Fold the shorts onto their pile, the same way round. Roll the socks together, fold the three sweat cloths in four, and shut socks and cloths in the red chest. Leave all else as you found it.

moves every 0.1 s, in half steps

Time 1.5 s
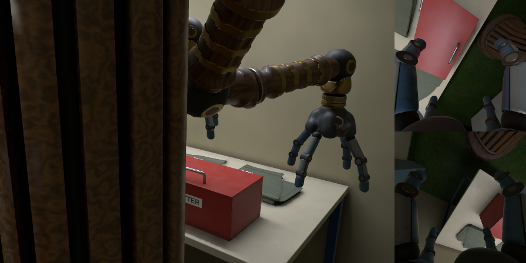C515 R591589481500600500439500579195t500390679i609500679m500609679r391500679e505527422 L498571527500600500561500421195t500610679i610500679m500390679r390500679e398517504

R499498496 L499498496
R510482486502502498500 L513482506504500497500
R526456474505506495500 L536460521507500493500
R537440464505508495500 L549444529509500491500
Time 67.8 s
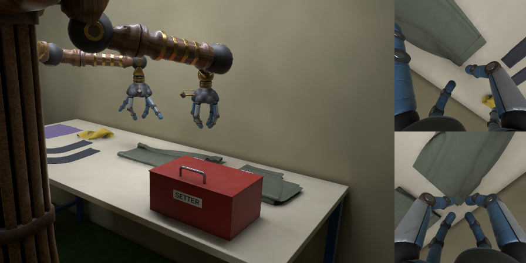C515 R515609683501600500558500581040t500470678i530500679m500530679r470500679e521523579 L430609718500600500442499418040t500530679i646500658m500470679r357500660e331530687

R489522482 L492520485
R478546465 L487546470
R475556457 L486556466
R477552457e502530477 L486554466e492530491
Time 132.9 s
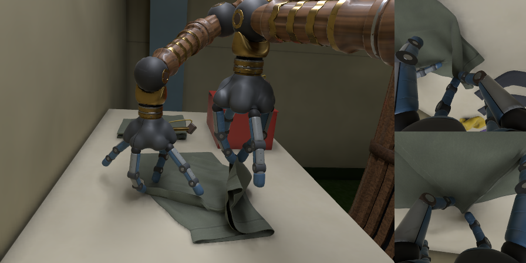C519 R476598429500600500457500410040t500470679i646500657m500530679r354500657e523491516 L528565406500600500598500522000t500507678i615500677m500489681r384500677e587492320

R508506495
R503512499
R502508501
hold
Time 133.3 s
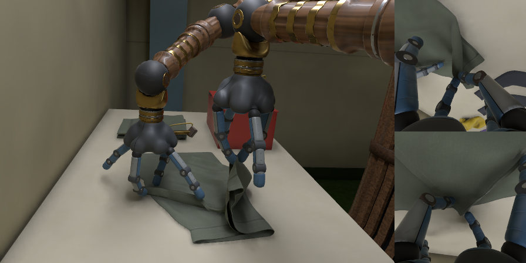C519 R476600429500600500457500410040t500470679i646500657m500530679r354500657e523492515 L528565406500600500598500522000t500507678i615500677m500489681r384500677e587492320

hold
hold
hold
R503498502
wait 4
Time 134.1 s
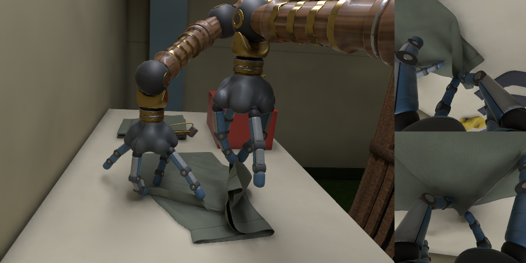C519 R477600429500600500457500410039t500470679i646500657m500530679r354500657e523492515 L528565406500600500598500522000t500507678i615500677m500489681r384500677e587492320

R501498498t500503500m500496500
R500498496t500504500m500495500
R500498496t500504500
R500498496t500505500m500495500
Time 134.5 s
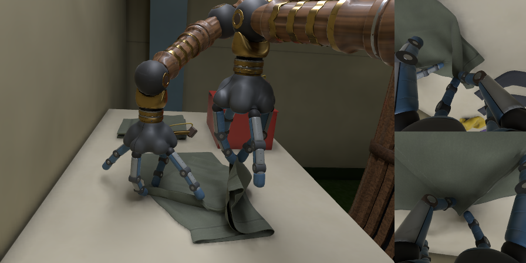C519 R476600428500600500457500410031t500474679i646500657m500525679r354500657e523492514 L528565406500600500598500522000t500507678i615500677m500489681r384500677e587492320

R498498496t500505500m500495500
R498498496t500505500m500495500
R500500496t500505500m500495500
R500500496t500505500m500495500
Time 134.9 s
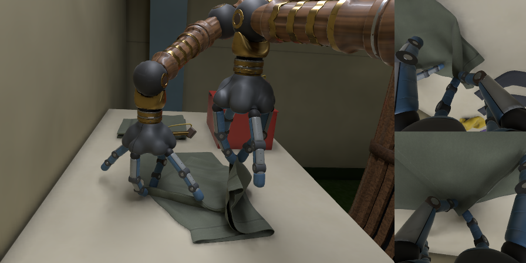C519 R476600427500600500457500410020t500480679i646500657m500520679r354500657e523492513 L528565406500600500598500522000t500507678i615500677m500489681r384500677e587492320

R499500494t500505500m500495500
R499500494t500505500m500494500
R499500494t500506500m500494500
R499502494t500506500m500494500
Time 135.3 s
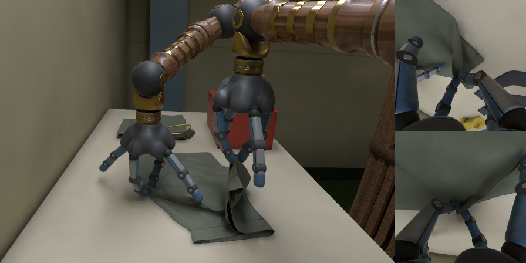C519 R475600425500600501457500410009t500486679i646500657m500514680r354500657e523493511 L528565406500600500598500522000t500507678i615500677m500489681r384500677e587492320

R500502496t500506499m500494499
R499502497t500506499m500493499
Rt500500499m500492500
Rm500491501
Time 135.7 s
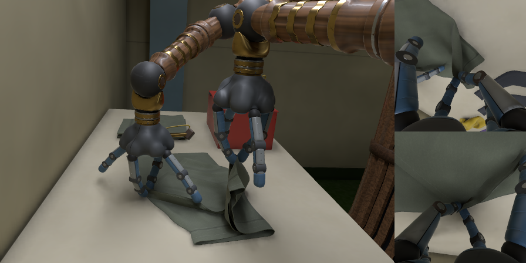C519 R475600425500600501457500410001t500489679i646500657m500510681r354500657e523493510 L528565406500600500598500522000t500507678i615500677m500489681r384500677e587492320

Rm500491499
Rt500509496i498500502m500486491r502500502
Rt500518490i495500505m500477481r505500505
Rt500525485i492500506m500468472r508500506
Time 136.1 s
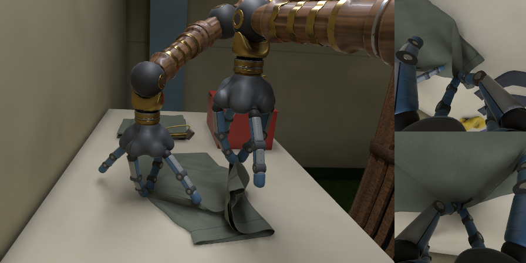C519 R475600425500600500457500410000t500490678i644500660m500509681r356500660e523493510 L528565406500600500598500522000t500507678i615500677m500489681r384500677e587492320

Ri492500506m500467474r508500506
Ri492500506r508500506
Rt500520487i492500506r508500506
Ri492500505r508500505
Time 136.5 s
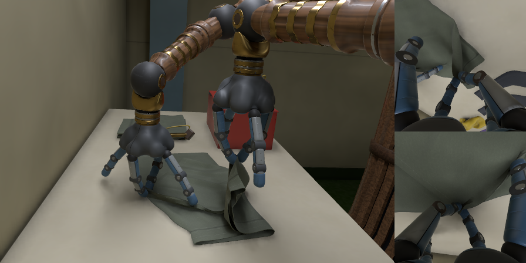C519 R475600425500600500457500410000t500491678i634500667m500510681r367500667e523493510 L528565406500600500598500522000t500507678i615500677m500489681r384500677e587492320

Ri492500505r508500505
Ri492500505r508500505
Ri492500505r508500505
Ri491500505r509500505
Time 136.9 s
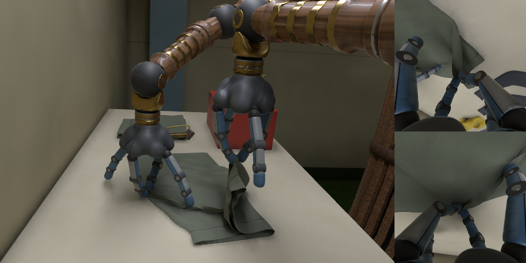C519 R475600425500600500457500410000t500491678i625500673m500510681r376500673e523493510 L528565406500600500598500522000t500507678i615500677m500489681r384500677e587492320

Ri492500504r508500504
Ri494500503
R502500501i494500503r504500502
R502492504
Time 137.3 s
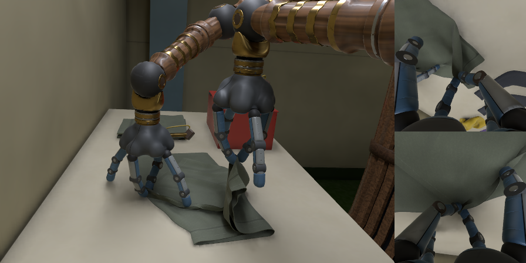C519 R475600425500600500457500410000t500491678i618500676m500510681r383500677e523493510 L528565406500600500598500522000t500507678i615500677m500489681r384500677e587492320

R502482508
R501474510
R501472510i499500500e494484506
R501472510e492482505 L502498501
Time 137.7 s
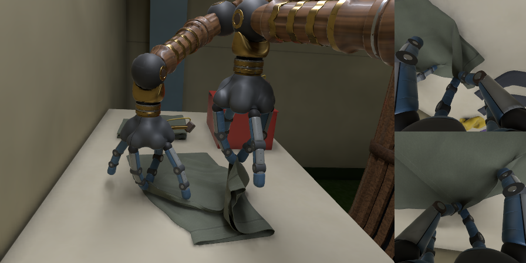C519 R475595427499600500457500410000t500491678i615500677m500510681r384500677e522490513 L528565406500600500598500522000t500507678i615500677m500489681r384500677e587492320

R499472509 Le494494501
R502472508
R501474510
R500482507
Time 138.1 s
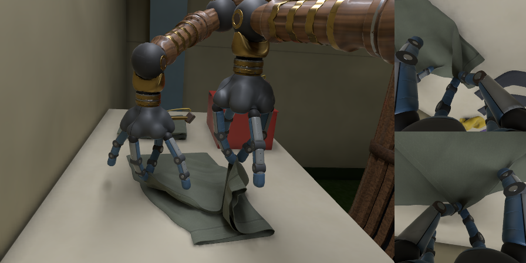C519 R474589428500600500457500410000t500491678i615500677m500510681r384500677e521487516 L528565406500600500598500522000t500507678i615500677m500489681r384500677e586491319

hold
hold
hold
hold
R508482517500506500500 L506494502
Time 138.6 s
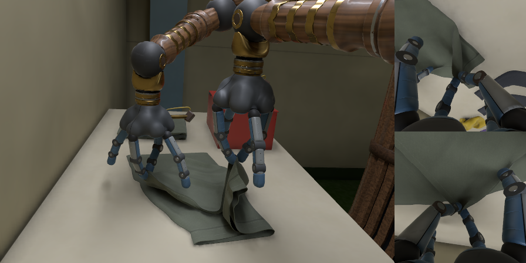C519 R474589429500600500456500410000t500491678i615500677m500510681r384500677e521487517 L528565406500600500598500522000t500507678i615500677m500489681r384500677e586491319

R513464532500512500500 L511490502
R513456539500514500500 L512488503
R514458538500514500500 L511488505
R512460536500516500500e501482539 L511488505
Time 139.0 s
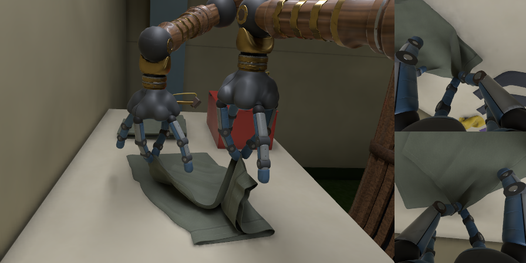C519 R477580437499600500447499415000t500491678i615500677m500510681r384500677e521484527 L531563406500600500598500522000t500507678i615500677m500489681r384500677e587490319

R512460536501516498500e501478536 L511490502
R515458536501514498500 L512490500
R515458536501514498500 L511490502
R512458536501514498500 L511488502
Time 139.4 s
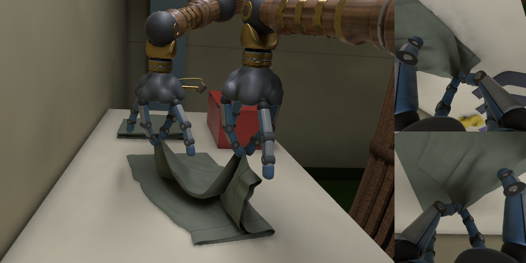C519 R479571445499600501437500422000t500491678i615500677m500510681r384500677e522479537 L533561407500600500598500522000t500507678i615500677m500489681r384500677e587490318

R512458536498514499500 L512488503
R512460536500516500500 L512488503
R514460538501516498500e505480532 L511490502
R513458535501514498500e503474528 L512490500
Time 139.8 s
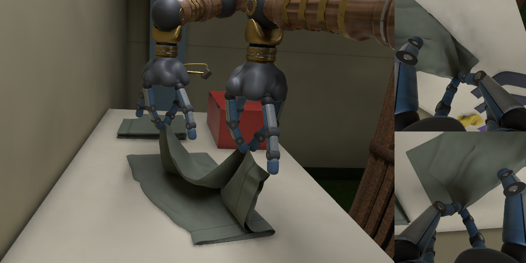C519 R482562453499600500428499430000t500491678i615500677m500510681r384500677e524476546 L535559407500600500598500522000t500507678i615500677m500489681r384500677e588489318

R515458536501514498500 L512488500
R522464536501514498500 L512490503
R529468536500512500500 L512490503
R533470538500512500500 L512490503
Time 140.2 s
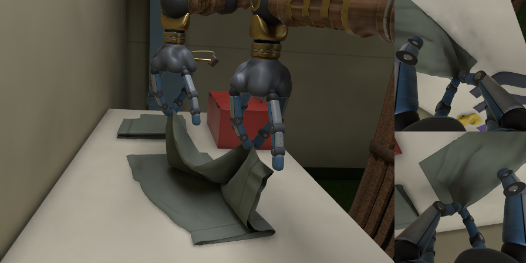C519 R487555461499600500422499438000t500491678i615500677m500510681r384500677e526472556 L537557408500600500597500522000t500507678i615500677m500489681r384500677e588489317

R533470538501512498500 L511490502
R532472535501512498500 L511492502
R533472533501514498500e514486533 L512492500
R534470536501514498500 L512490500
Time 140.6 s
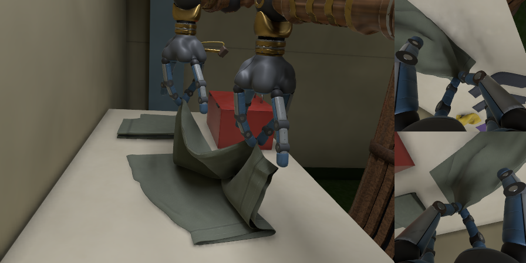C519 R494548469499600500416500446000t500491678i615500677m500510681r384500677e531469565 L539555408500600500598500522000t500507678i615500677m500489681r384500677e588489317

R534470536501512498500 L513490501
R534470536500512500500 L512490503
R532470535500512500500 L511490502
R532470535501512498500 L511490502
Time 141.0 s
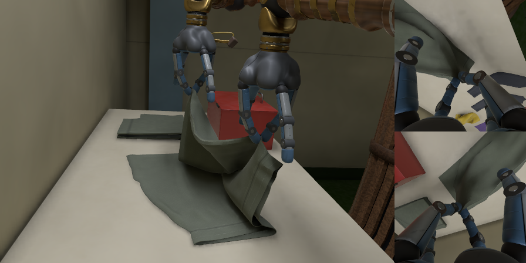C519 R501542477499600500411499454000t500491678i615500677m500510681r384500677e536467574 L541553409500600500598500522000t500507678i615500677m500489681r384500677e588488316

R534472536501514498500e520486532 L512492500e498492499
R534472536501514498500e522482533 L512492500
R535470534501512498500 L513490501
R538474529500510500500 L513492501
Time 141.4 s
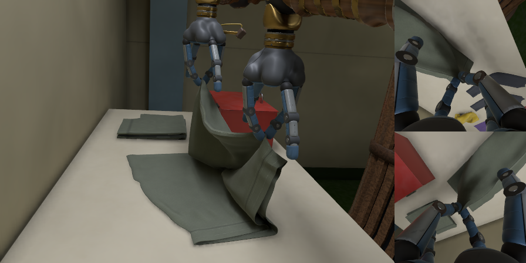C519 R508536485499600500407500463000t500491678i615500677m500510681r384500677e542464582 L543551409500600500598500522000t500507678i615500677m500489681r384500677e588487316

R540480526500508500500 L513496501
R541484524501508498500 L515500503
R541484522501508498500 L515500503
R543484523501508498500 L516498501
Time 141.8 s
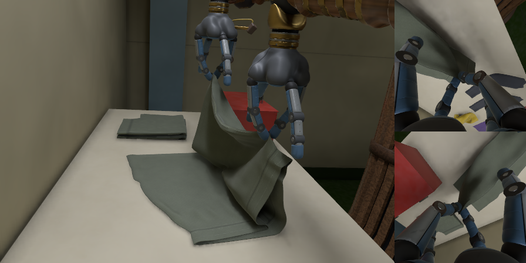C519 R516533491499600500405500469000t500491678i615500677m500510681r384500677e548463589 L546551410500600500598500522000t500507678i615500677m500489681r384500677e589488316

R543484523501508498500e521488523 L514498500
R541484524500508500500 L514500500
R541484524500508500500 L515500503
R543484523501508498500 L515498503
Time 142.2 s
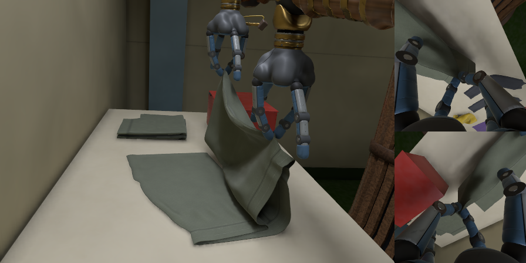C519 R525529497499600500403499475000t500491678i615500677m500510681r384500677e554461595 L548551411500600500598500522000t500507678i615500677m500489681r384500677e590489315

R539484520501508498500 L513498501
R525490513
R509496504 L504500498
hold
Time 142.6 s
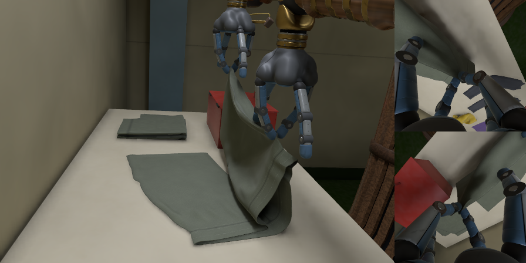C519 R529528499500600500402500478000t500491678i615500677m500510681r384500677e558461599 L550551411500600500598500522000t500507678i615500677m500489681r384500677e590489315

hold
L504498498
hold
hold
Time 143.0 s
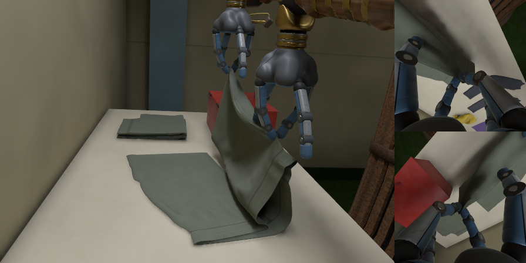C519 R529528499500600501402500478000t500491678i615500677m500510681r384500677e558461599 L550551411500600500598500522000t500507678i615500677m500489681r384500677e590489315

R504496498
hold
hold
hold
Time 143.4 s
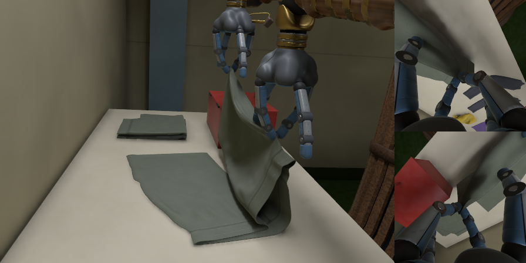C519 R529528499500600501402500478000t500491678i615500677m500510681r384500677e558461598 L550551411500600500598500522000t500507678i615500677m500489681r384500677e590489315

hold
hold
hold
hold
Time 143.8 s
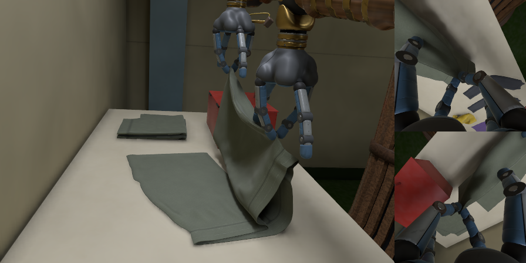C519 R529528499500600501402500478000t500491678i615500677m500510681r384500677e558461598 L550551411500600500598500522000t500507678i615500677m500489681r384500677e590489315

hold
hold
hold
hold
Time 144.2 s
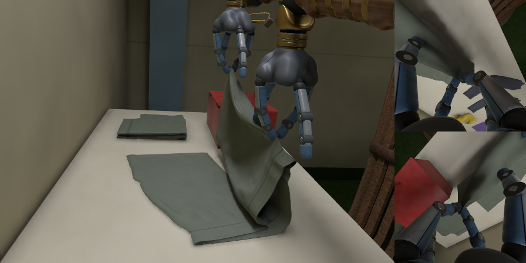C519 R529528499500600501402500478000t500491678i615500677m500510681r384500677e558461598 L550551411500600500598500522000t500507678i615500677m500489681r384500677e590489315

hold
hold
R489512495 L492508497
R472528492 L483518494
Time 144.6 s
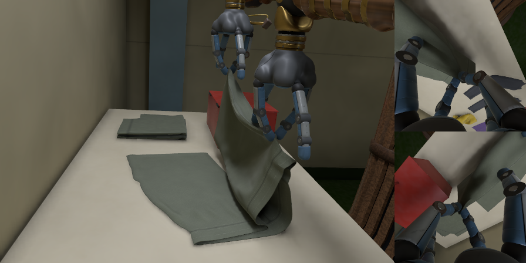C519 R527530498500600501402500478000t500491678i615500677m500510681r384500677e557461598 L548553411500600500598500522000t500507678i615500677m500489681r384500677e590489315

R466532490 L478522493500498500500
R468532491 L480520494e498502503
R469532489 L482520495e496498502
R469530489 L482520495502498501500e498504503
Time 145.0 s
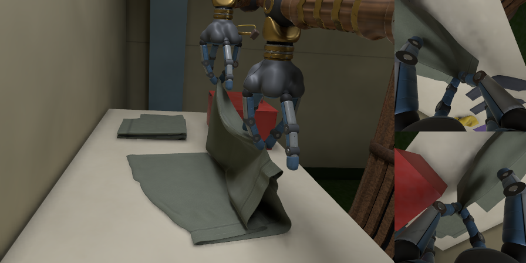C519 R519538496501600501402501478000t500491678i615500677m500510681r384500677e554466594 L543558409501600500597499523000t500507678i615500677m500489681r384500677e590490316

R469530492e485512483 L481520493e500510504
R468530491e485512486 L481520493499498502500
R467530488e482516479 L480520494499498502500
R469532489e484520480 L480520494
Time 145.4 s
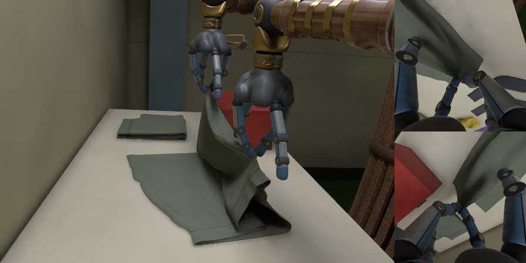C519 R511545494501600501402501478000t500491678i615500677m500510681r384500677e551469591 L538563408500600500597500525000t500507678i615500677m500489681r384500677e589491317

R469530492e484516480 L480520494500498500500
R468530491 L480520494
R468530491 L480518494502498501500
R468530491 L480520494
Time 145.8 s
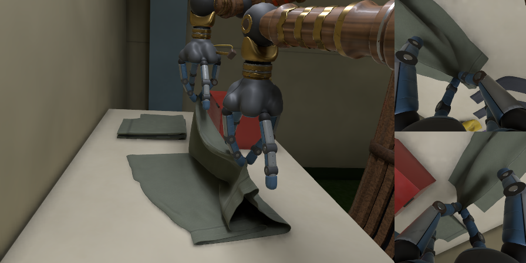C519 R504553493501600501402501478000t500491678i615500677m500510681r384500677e548472587 L533567407501600500597499526000t500507678i615500677m500489681r384500677e588493319

R468530491 L481520493499498502500
R468532491 L481520493499498502500
R469532489499498502500 L480520494
R469530489e484510478 L482520495502498501500
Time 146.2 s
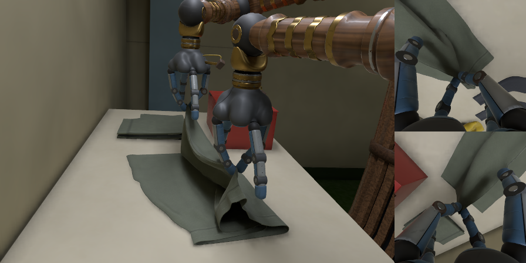C519 R496560491501600500403501477000t500491678i615500677m500510681r384500677e545477582 L528572406501600500596499527000t500507678i615500677m500489681r384500677e588495321

R469530492 L480520494
R468530491 L480520494499498502500
R468530491 L480520494499498502500
R468530491 L480520494
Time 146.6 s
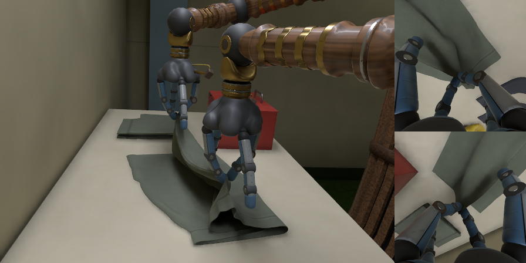C519 R488568489501600500403501477000t500491678i615500677m500510681r384500677e542479578 L523577405501600500596500529000t500507678i615500677m500489681r384500677e587497323

R469530489 L480518494502498501500e492502509
R468530491 L480518494
R468530491 L480520494499498502500
R468532491 L480520494
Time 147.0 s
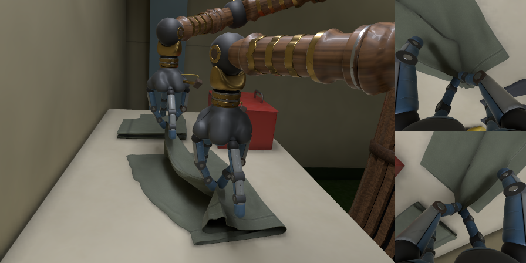C519 R480575487501600500403501477000t500491678i615500677m500510681r384500677e539483572 L518582404500600500595500530000t500507678i615500677m500489681r384500677e585498325

R468532491e483510468 L481520493500498500500
R468530491 L481520493
R468528491 L482520495502498501500
R472528492 L482518495
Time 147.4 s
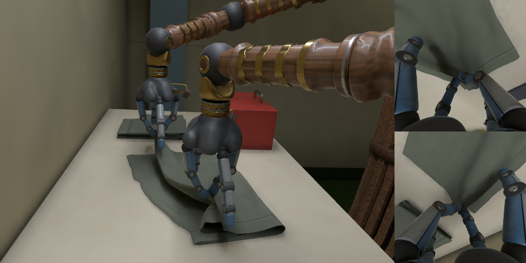C519 R472583486501600500403501477000t500491678i615500677m500510681r384500677e536486565 L513587403501600500595499532000t500507678i615500677m500489681r384500677e584499328

R484516495 L489510495499498502500
hold
R501496498
hold
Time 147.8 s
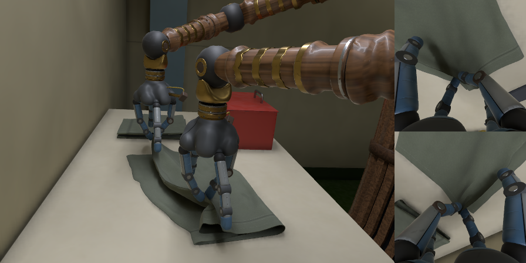C519 R471584485500600500403500477000t500491678i615500677m500510681r384500677e535487563 L512588403501600500595500532000t500507678i615500677m500489681r384500677e583500329

R503498499
hold
L501500498
R501498498
hold
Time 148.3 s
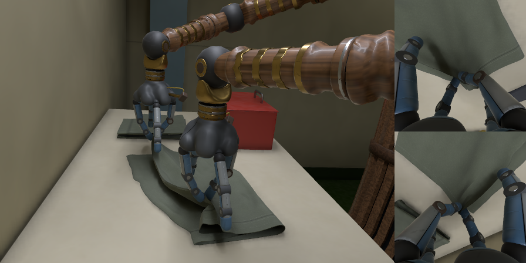C519 R471584485500600500403500477000t500491678i615500677m500510681r384500677e535487563 L512588403500600500595500532000t500507678i615500677m500489681r384500677e584500329

hold
hold
R491508496 L493506496
R479518496 L485512493500498500500
R474522493 L484514495502496501500
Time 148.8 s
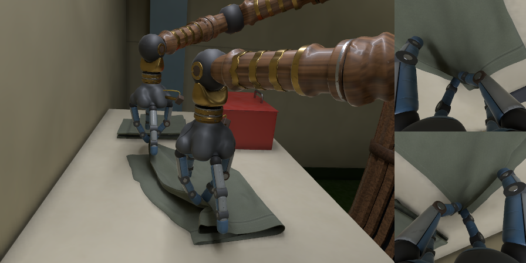C519 R467587484500600500403500477000t500491678i615500677m500510681r384500677e534488561 L510590402501600500594499533000t500507678i615500677m500489681r384500677e583500330

R474520493 L483514496502496501500e490500512
R477518492 L483514496500496500500
R477518495 L484514495499496502500
R475520494e485506464 L484514495499496502500
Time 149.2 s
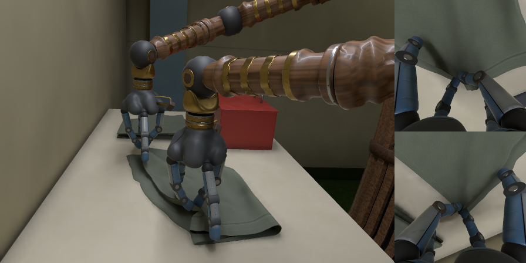C519 R461592483501600500403501477000t500491678i615500677m500510681r384500677e532491555 L505594401500600500593500536000t500507678i615500677m501489681r384500677e581501332

R475520494e486506462 L484514495
R475520494e487508461 L484514495500496500500
R478518493 L484514495
R487510494
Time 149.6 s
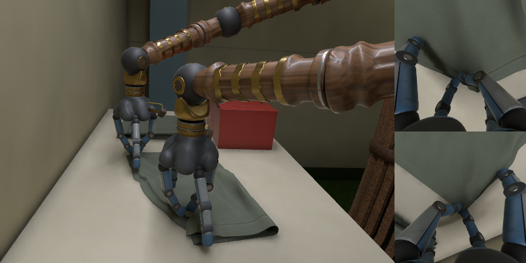C519 R456597482501600500403501477000t500491678i615500677m500510681r384500677e530492548 L501597400501600500592499538000t500507678i615500677m501489681r384500677e580502335

L498500499
hold
hold
hold
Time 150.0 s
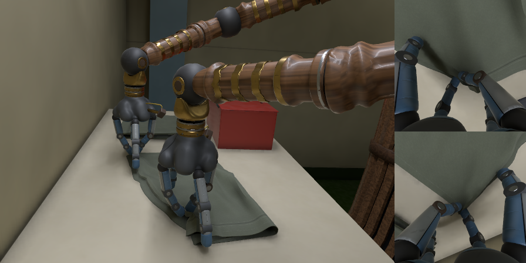C519 R456597482500600500403500477000t500491678i615500677m500510681r384500677e530492548 L501597400501600500592500538000t500507678i615500677m501489681r384500677e579502335

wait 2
R503496499t500516489i503500499m500470478r497500499 L503496499t500484488i503500499m499531477r497500499
R503494499t500499496i514500493m500493492r486500492 L503494499t500502496i515500492m499510489r486500492
R503492499t500483501i522500488m500516498r477500486 L503494499t500519500i517500491m499482499r478500487
R503492499t500476503i517500490m500524501 L503494499t500522502i526500482m499476499r480500487
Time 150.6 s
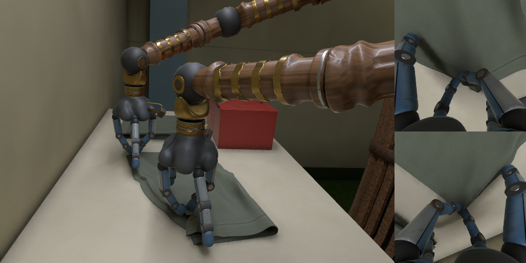C519 R456596482500600500403500477002t500488676i627500672m500510677r373500671e530492548 L501596400500600500592500538002t500511676i627500672m501490677r373500671e579502335

R503492499t500478502i516500489m500528500r484500489 L503494499t500521501i516500489m499472501r484500489
R503494499t500486501i510500492m500517501r489500491 L501494498t500514501i513500490m499485501r489500491
R503494499t500495500i510500492r493500494 L501494498
R503492499 L503494499t500503501
